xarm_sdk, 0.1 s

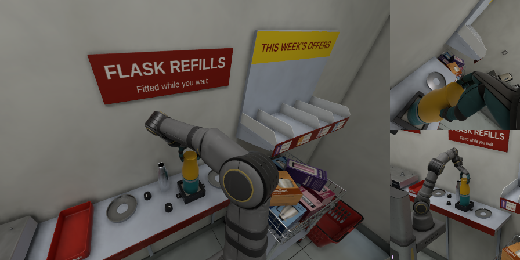R 441 -64 221, 0 0 -100, -15 -99 0, 49, tips 13 10 105, 17 72 105, 3 71 105. Base. Camera 20 119 652, 75 -37 -54, -44 -90 0
arm.set_servo_cartesian([441.4, -64.1, 220.7, -179.9, 0.1, -8.5])
arm.set_gripper_position(514)
arm.move_thumb(13.2, 9.9, 104.7)
arm.move_index(17.5, 71.6, 105.4)
arm.move_middle(2.9, 71.0, 105.2)
base.move(0.0, 0.0, 0.0)

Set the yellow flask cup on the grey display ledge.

arm.set_servo_cartesian([441.0, -63.7, 221.4, -179.9, 0.1, 9.3])
arm.set_gripper_position(357)
arm.move_thumb(15.2, 39.8, 97.5)
arm.move_index(16.9, 50.8, 102.4)
arm.move_middle(4.1, 58.3, 103.0)
base.move(-0.1, 0.1, 0.0)
